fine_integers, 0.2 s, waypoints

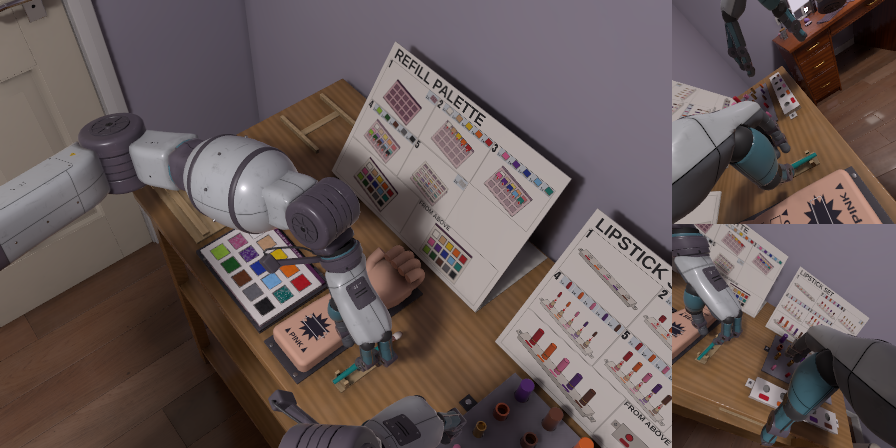R 626 -298 181, 0 0 -100, 100 0 0, 119, tips 21 -14 152, 30 130 154, 6 130 155. L 701 -104 79, -1 1 -100, -9 100 1, 21, tips 21 -37 153, 30 -78 154, 6 -78 154. Camera 402 -493 1083, 33 49 -81, 83 -55 0
62596,-29845,18143,22211,22213,1,11900,2126,-1354,15192,2996,12955,15362,573,13024,15452,70068,-10410,7874,1367,-31273,-93,2052,2125,-3734,15308,2955,-7841,15445,578,-7810,15439

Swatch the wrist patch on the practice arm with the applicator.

62592,-29859,18141,22209,22209,2,11900,2125,-1353,15192,2996,12954,15362,572,13023,15453,70022,-10431,7573,1367,-31272,-94,2070,2176,-3816,15309,2958,-7832,15446,580,-7867,15438
